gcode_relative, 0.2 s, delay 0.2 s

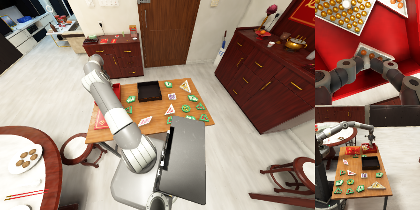R 624 -523 94, 10 1 -100, 99 6 10, 7, tips 0 -18 175, 30 126 156, 0 13 178, -30 124 157. Base. Head -76 53. Camera -41 85 813, 15 -58 -80, -97 -25 0

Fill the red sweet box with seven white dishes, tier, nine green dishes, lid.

G91 G1 X-0.1 Y0.0 Z-10.2 A0.0 B0.0 C0.0 S0.0
